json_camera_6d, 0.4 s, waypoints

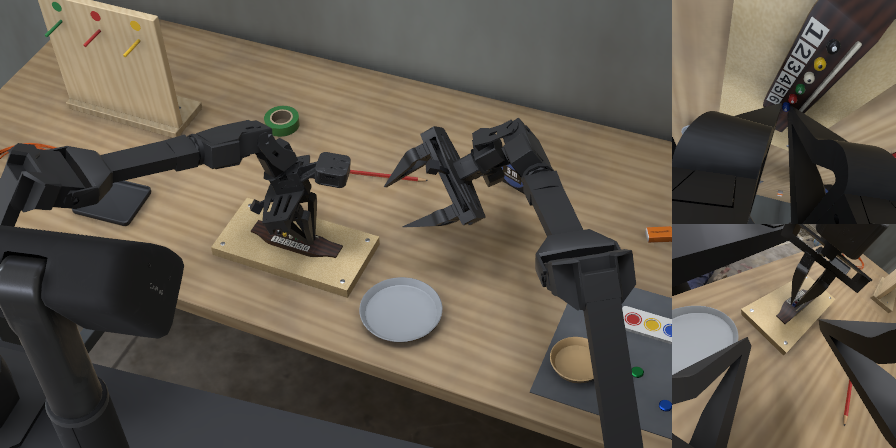R 99 -31 1675, -79 44 41, -40 -90 20, 66. L -40 20 1751, 37 72 58, 21 -68 71, 8. Camera 1314, -8 -69 -72
{"right": {"position": [0.099, -0.031, 1.675], "rotation": [-0.460, 0.006, -0.888, -0.396, -0.896, 0.200], "gripper": 0.066}, "left": {"position": [-0.040, 0.020, 1.751], "rotation": [-0.904, 0.140, 0.403, 0.210, -0.677, 0.705], "gripper": 0.008}}

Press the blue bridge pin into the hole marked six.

{"right": {"position": [0.099, -0.031, 1.675], "rotation": [-0.461, 0.006, -0.888, -0.396, -0.896, 0.199], "gripper": 0.066}, "left": {"position": [-0.040, 0.020, 1.749], "rotation": [-0.907, 0.138, 0.399, 0.209, -0.674, 0.708], "gripper": 0.021}}
